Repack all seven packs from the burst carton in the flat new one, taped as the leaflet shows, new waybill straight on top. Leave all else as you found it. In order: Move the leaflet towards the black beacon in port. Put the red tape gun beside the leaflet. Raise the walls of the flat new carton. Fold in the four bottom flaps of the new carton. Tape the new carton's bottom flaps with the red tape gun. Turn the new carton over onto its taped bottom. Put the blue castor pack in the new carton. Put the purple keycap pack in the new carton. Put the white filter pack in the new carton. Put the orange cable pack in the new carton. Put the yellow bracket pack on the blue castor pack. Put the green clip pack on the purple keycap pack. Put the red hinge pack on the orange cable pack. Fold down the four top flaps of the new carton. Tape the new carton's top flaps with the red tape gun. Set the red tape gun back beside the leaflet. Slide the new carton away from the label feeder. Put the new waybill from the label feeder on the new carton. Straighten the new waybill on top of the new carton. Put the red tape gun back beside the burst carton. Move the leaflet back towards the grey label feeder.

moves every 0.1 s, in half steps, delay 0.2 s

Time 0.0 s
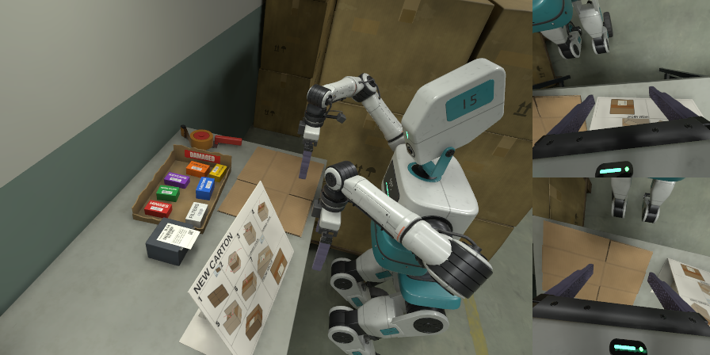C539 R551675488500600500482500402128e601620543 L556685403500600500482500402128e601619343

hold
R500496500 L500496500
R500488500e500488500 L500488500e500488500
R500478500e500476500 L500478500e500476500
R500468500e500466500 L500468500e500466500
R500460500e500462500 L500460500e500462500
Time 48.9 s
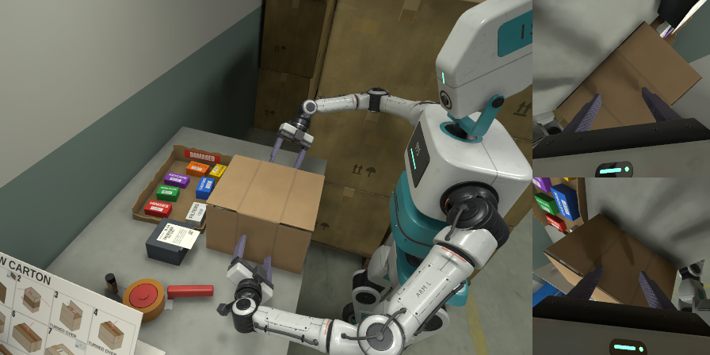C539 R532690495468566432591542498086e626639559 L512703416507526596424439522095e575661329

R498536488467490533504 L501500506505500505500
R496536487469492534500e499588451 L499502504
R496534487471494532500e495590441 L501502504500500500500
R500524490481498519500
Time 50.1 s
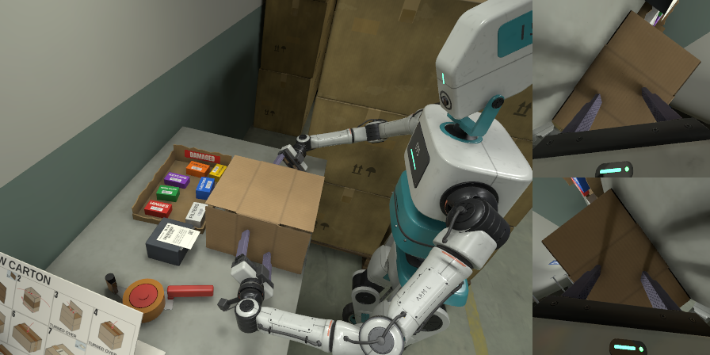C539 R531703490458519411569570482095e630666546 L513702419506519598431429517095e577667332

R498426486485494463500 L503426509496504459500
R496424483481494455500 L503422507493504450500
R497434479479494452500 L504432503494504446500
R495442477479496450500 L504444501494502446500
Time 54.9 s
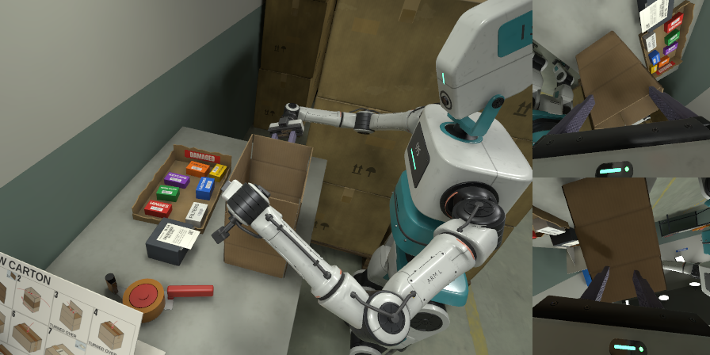C539 R527667491480515403590463476056e615656546 L509650405508574567420465548128e563634325

R492468499509496520500 L499458532465546541500
R494470499509496520500 L501474545464548537500e464442565
R494470499509496518500 L502488553462550535500e472432565
R492468499509496518500 L502498555461552531500e480432564
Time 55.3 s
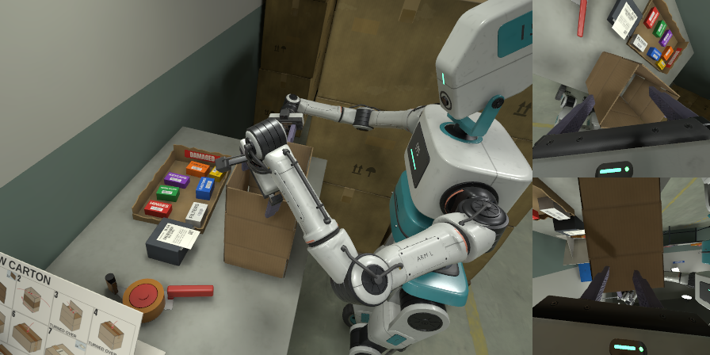C539 R526660491480519404595478476056e614653547 L509640411500590544456460581128e555623336

R493468495509496520500 L502508553460552526500e485430571
R491472491509496520500 L501522549460552522500e492444568
R490476484506498513500 L499552530467544517500
R491482476505498509500 L498576512476532511500
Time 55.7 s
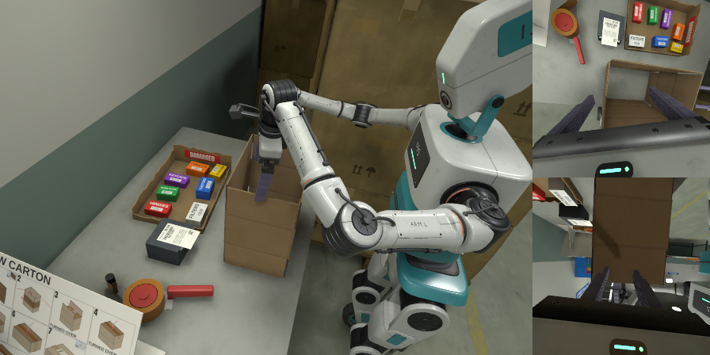C539 R524653490480523405598496478056e611649548 L509641424490599513505488599128e549604355

R495492481 L498556500487518504500
L500520500
hold
R500500502
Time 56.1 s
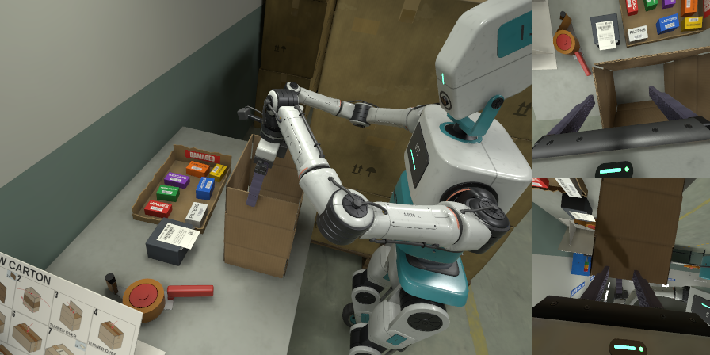C539 R523650487480525405598500479056e610649547 L508652425487599503521500598128e548607359

hold
R498500498 L500500500
R496500485 L503500509
R493500469 L506500517
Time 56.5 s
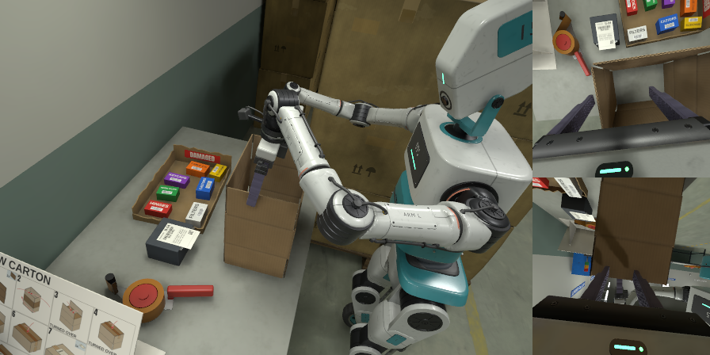C539 R523650487480524405598500479056e610649547 L509652426487599503521500598128e548607359

R488502456 L508502529
R488506448 L508504540
R487518439e488510484 L510510544
R487530437 L510516544
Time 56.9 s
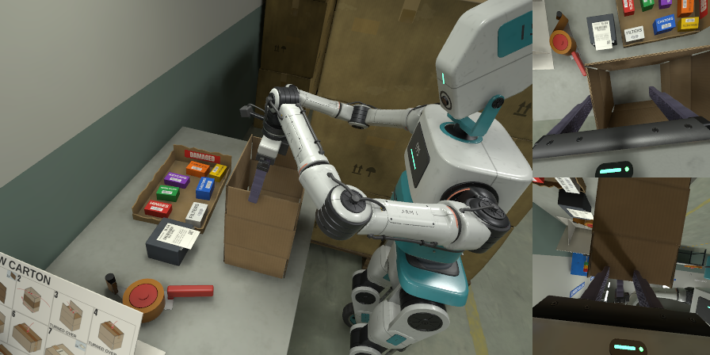C539 R520651478479524405598500479056e608651544 L510652432487599503521500598128e547607364

R488544444 L508520540
R491552452 L507524537
R495550469 L507532535
R497542479 L507542535
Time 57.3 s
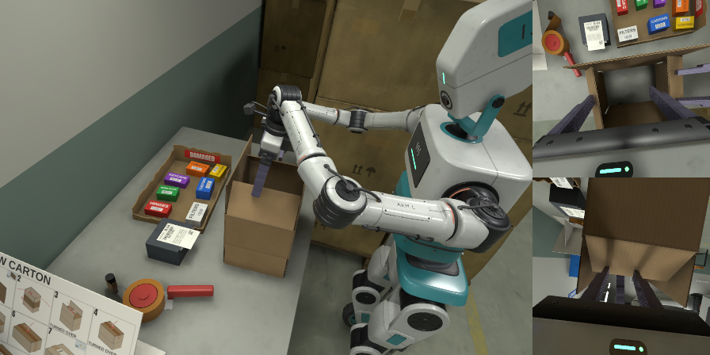C539 R518657468479524405598500479056e606653541 L512655439487599502521501598128e547608369

R498534490 L507550531
R497528495 L504554525
R498520500 L502554514e500518500
R501508504e503496507 L501548508e499518496
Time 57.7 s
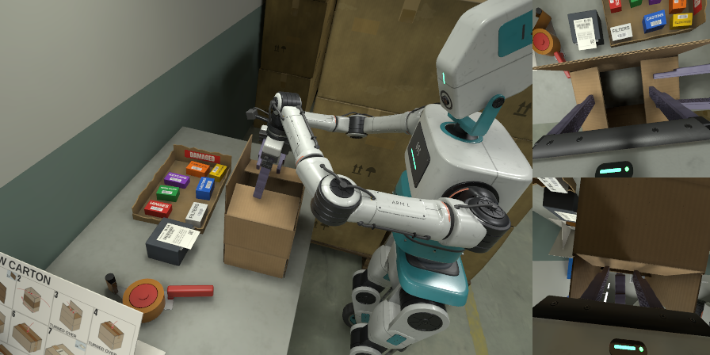C539 R518664464480524405598500479056e605657538 L513664446486599502521501598128e546612374

R509470532 L500528502
R518424555
R534406544499502504500
R544398517497504510514 L500508500
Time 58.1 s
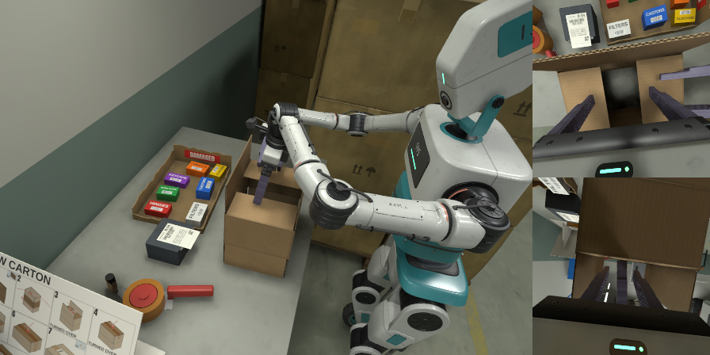C539 R520658470480524405598500479056e607654541 L513671447486599503521500598128e546615375

R554402492496504514500e547482539
R564416475496504516500e551488536
R578452455494506515500e566504532
R590484441494506515500e579516526
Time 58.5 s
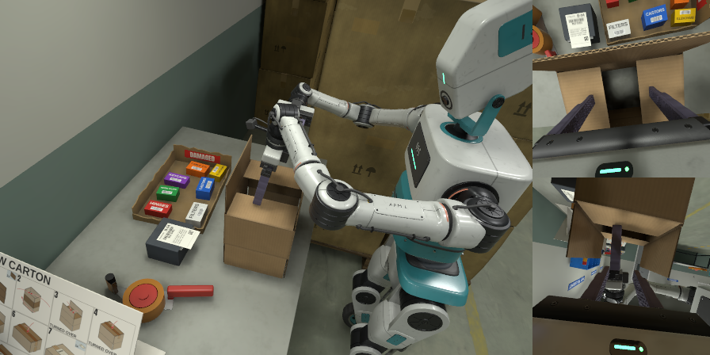C539 R530639470475521406597507476056e614651548 L513671447486599503521500598128e546615375

R595502435493506517500e580514520
R593510433495504518500
R587522432496504516500
R575538434496506516500
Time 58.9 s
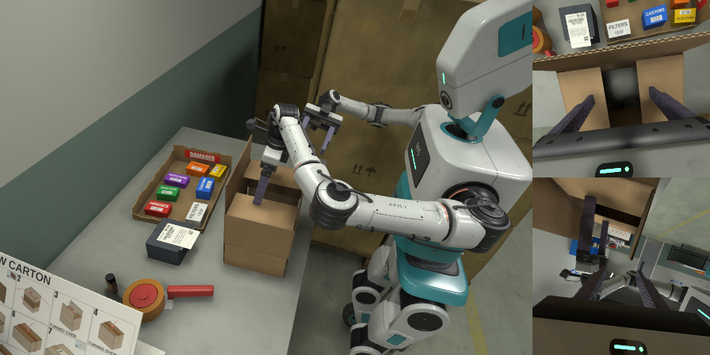C539 R549636458467514407594518470070e631652555 L513671447486599503521500598128e546615375

R543568446495506518500
R510586461496506516500e531558468
R481560481
R462520500500500502500
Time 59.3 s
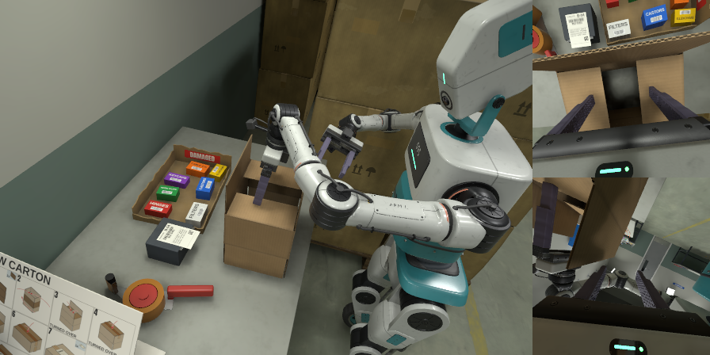C539 R562647445461506408589529464070e644657555 L514671447486599503521500598128e546615375

R452502511
R449504515502498500500
R443512518502496500500
R440520519502494498500
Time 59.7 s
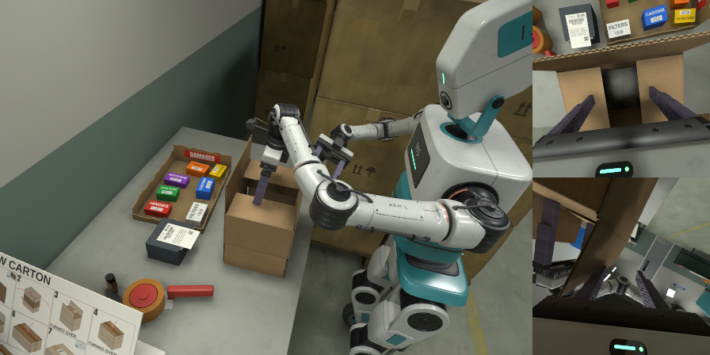C539 R554652445461505408588530464069e642665550 L513671447486599503521500598128e546615375

R449538517505494497500
R461552514505494497500
R476560513505492497500e482510485
R486558510505490495500
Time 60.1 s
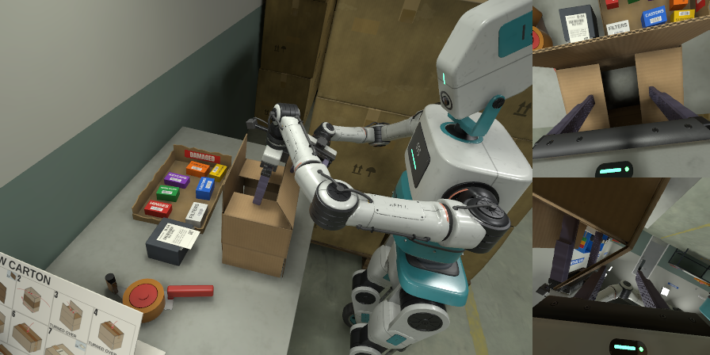C539 R544656448466506406590532470070e633669544 L513671447486599503521500598128e546615375

R495542505
hold
hold
hold
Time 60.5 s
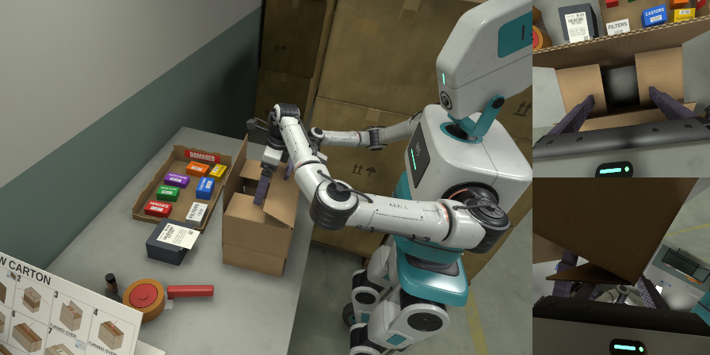C539 R541664449472507404591532475070e629671541 L514671447486599503521500598128e546615375

R489518508503496494500 L486458502501500506500
R480524513505490495500 L474410508502498512460
R484526512505490497500 L464392521502498514460
R495528507505494497500 L459398532502498514460
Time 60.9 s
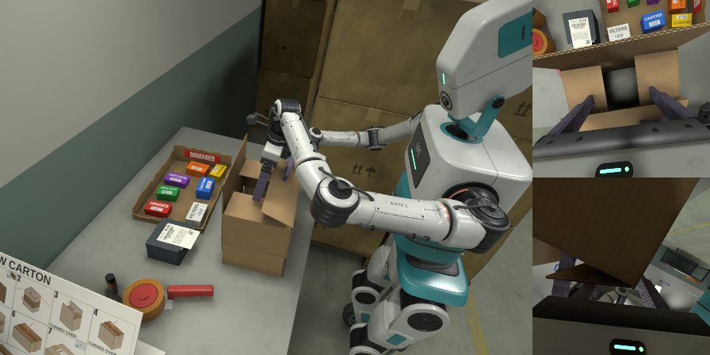C539 R540665449474507404592532478070e628671540 L512664448483599504520500598128e546614375

R501528506 L447408541502498514500
R501526504503500494500 L433424544504500515460
R499520504503500494500 L415454538504500515460
R499514504 L403484528504498515460
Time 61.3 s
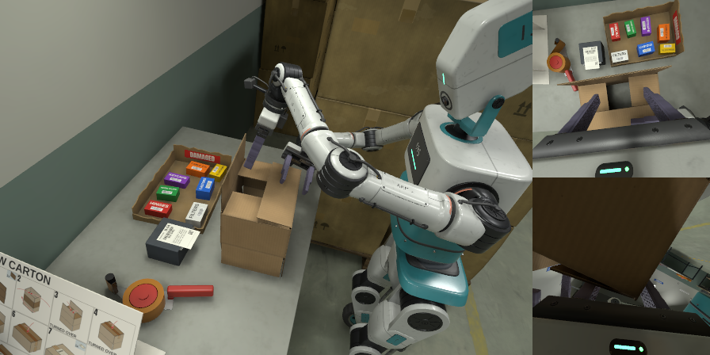C539 R539669450479508403593533482070e625672538 L502643455473596505519500598092e549602385

L414528519504498515477
L438568511504498517500e490532500
L486564502502500512500
L540530492
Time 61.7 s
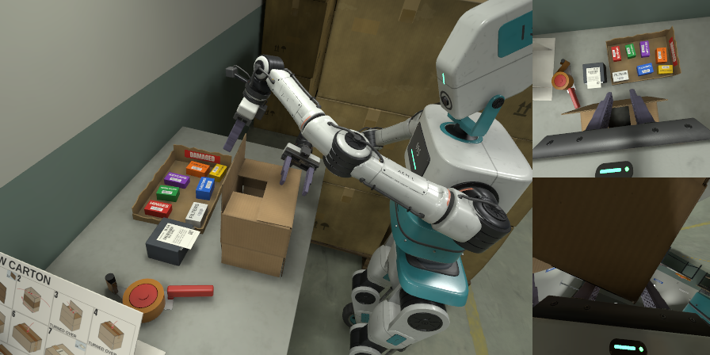C539 R539670450479509403593532483070e624672538 L484643460464593507518500598040e554599399

L567508486502500502500
L569508486
L565520487
L562528489
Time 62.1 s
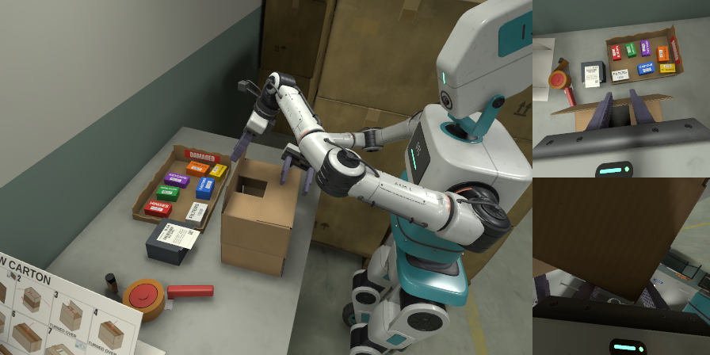C539 R539670450479509403593532483070e625672538 L492649459459591508518500598040e549604388

L554540490
L544552492
L533558495e496520487
L523560497
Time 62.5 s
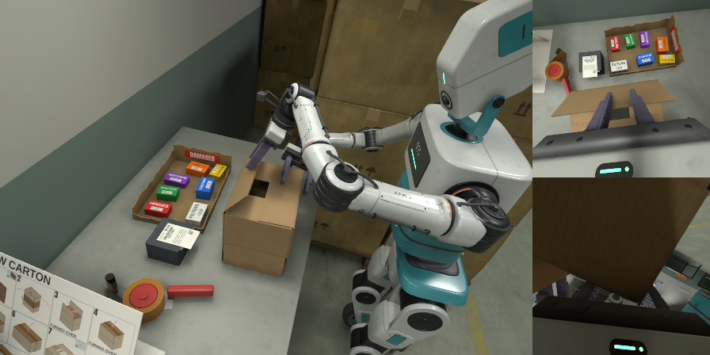C539 R539670450479509403593532483070e625671538 L504655456458591508518499598040e547606379

L510556498
L504552501
L498536500
hold
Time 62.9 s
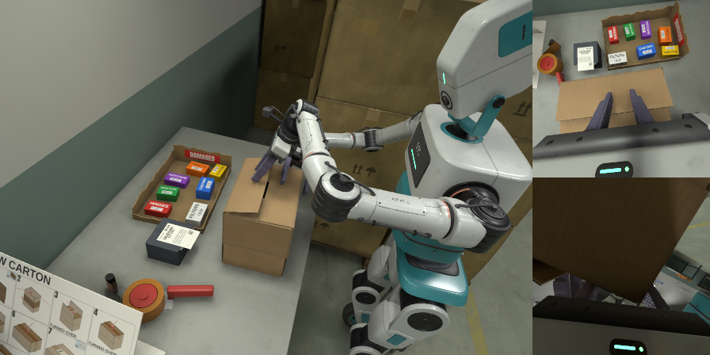C539 R539670450479509403593532483070e625672538 L508667456459591508518500598040e546612377

hold
hold
R501496504491498480500
R504480503481496465500
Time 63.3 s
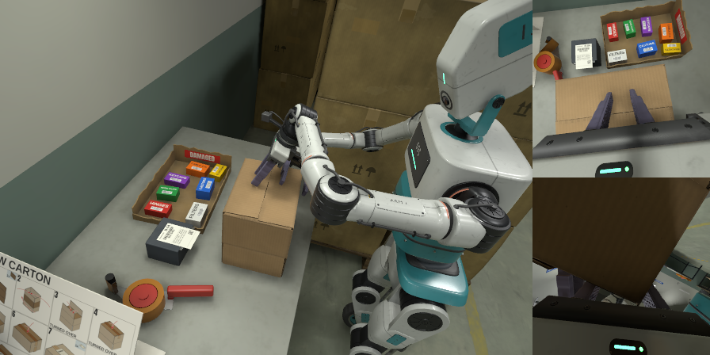C539 R539670450479509403593532483070e624672538 L508668456460591508518500598040e546613376

R502472502476496460500
R498474502477496462460 L496506501
R475486506485498476460e475492492
R449496515495500491460
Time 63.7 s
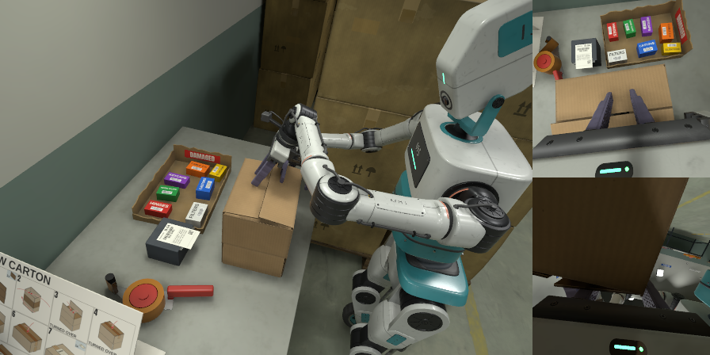C539 R539664451482498402598505482070e623672537 L508668456460591508518500598040e546613377

R443502530498500498467
R451502543
R467502556
R480502564500500498500
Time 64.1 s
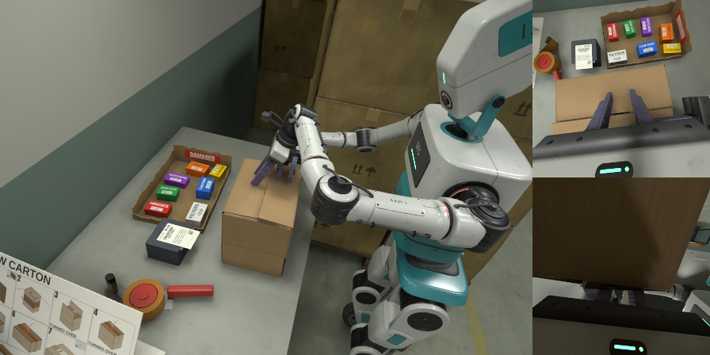C539 R529663455483497402598501483026e616670534 L508668456460591508518500598040e546613377

R486502569
R488502567
R488500565e486478512
R489500561500500500540e486478512
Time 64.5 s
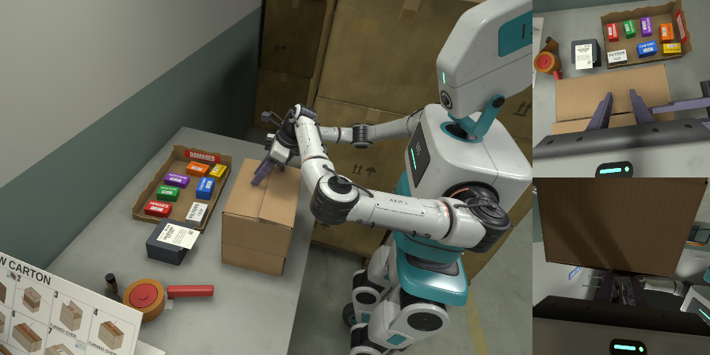C539 R525663469483497402598500483026e612666535 L508668456460591508518500598040e546613377

R492502539500500500540e489486506
R496504514500500500540
R500504502500500500540
R500502500500500500540
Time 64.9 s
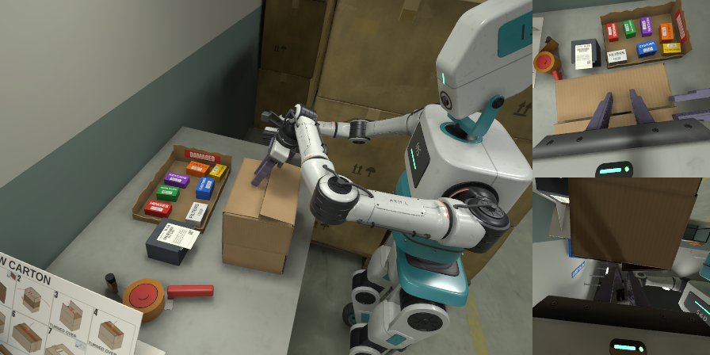C539 R523663479483496402599500483026e609662537 L508668456460591508518500598040e546613377

R500502498502500500540
R501504496502500500526
hold
R501504496
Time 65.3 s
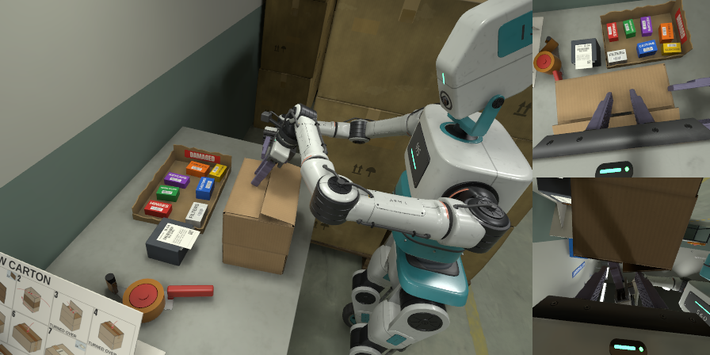C539 R523663479482496402598500482066e609662537 L508669456460591508518500598040e546613377

hold
R500506498
R500516498
R500530498
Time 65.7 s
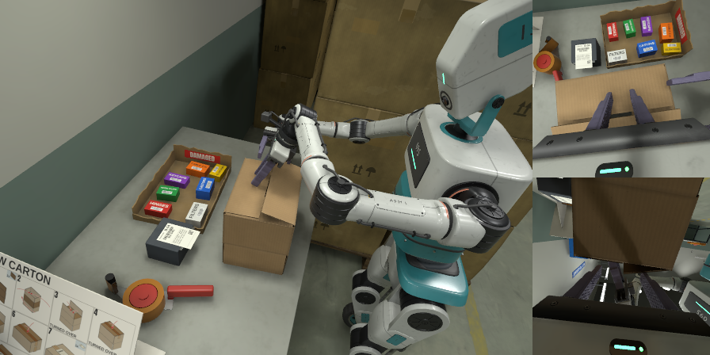C539 R523663479482496402598500482090e609662537 L508669456460591508518500598040e546613377

R503540496
R503544496 L496498497500500500515
R503538496 L486456484499498506500
L475416464498494512500
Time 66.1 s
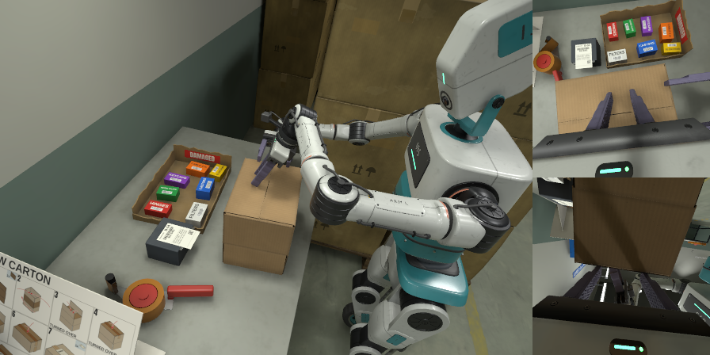C539 R523667479482495402598501482090e609663535 L508669456460591508518500598040e546613377

L460430429499490518500
L443466398500488526500
L432496385499486530500e509498400
L432514387499486530500
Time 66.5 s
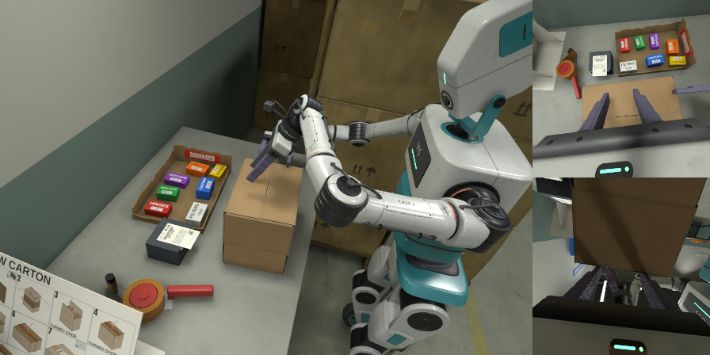C539 R523667479482493402598500482090e608664534 L502655444449586505512502599055e547607370

L432526391499486530500
L429536394501486531500
L426544400501486531500
L425548404501488531500
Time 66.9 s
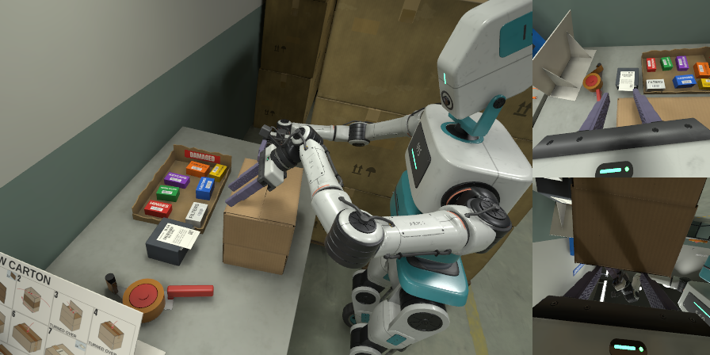C539 R523667479482493402598500482090e608664534 L488658418430571498501503600055e550610348

L425552408502490529500
L427558410502490527500
L428568414502494516500
L430576427
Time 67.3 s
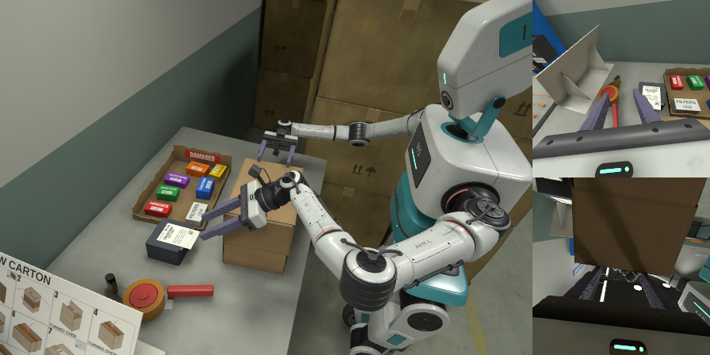C539 R523667479482493402598500482090e608664534 L471670394415552492491500600055e557622332

L434590452e499532508
L442606481e487540532
L459618504e485550544
L478616515
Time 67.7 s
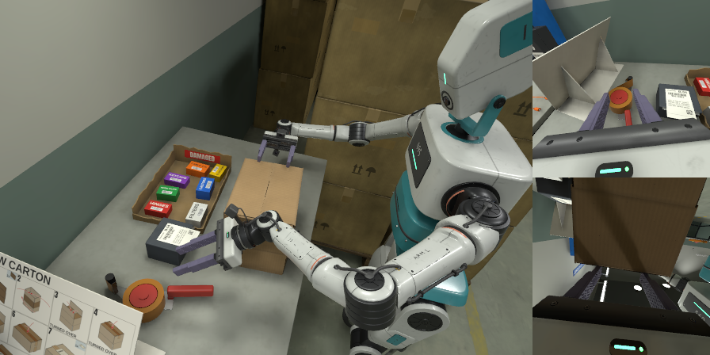C539 R523667479482493402598500482090e608664534 L459687383414550491490500599055e558627330

L490574513
L495526507
hold
hold
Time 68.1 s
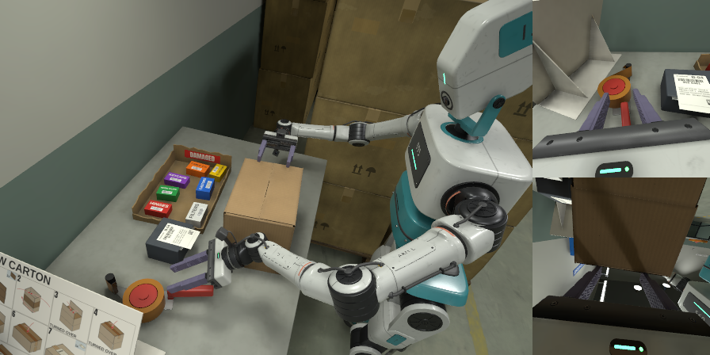C539 R523667479482493402598500482090e608664534 L454705384414550492490500600055e556638339

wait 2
L495504503
hold
L495506503
hold
